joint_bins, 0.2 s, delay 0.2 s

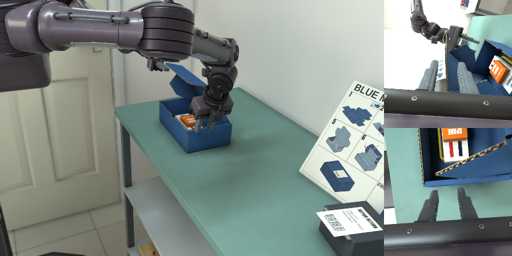R joints 96 42 -115 87 -50 22 50, 540 -140 948, 0 42 -91, 100 0 0, 31. L joints 79 57 -117 85 30 61 2, 523 125 1068, 1 -100 -1, -15 1 -99, 32. Torso joints 796. Base. Camera 70 -1030 1470, 39 80 -46, 91 -42 4

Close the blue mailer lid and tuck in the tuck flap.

128 126 128 127 128 128 129 116 164 140 130 161 67 82 151 174 127 128 128 128
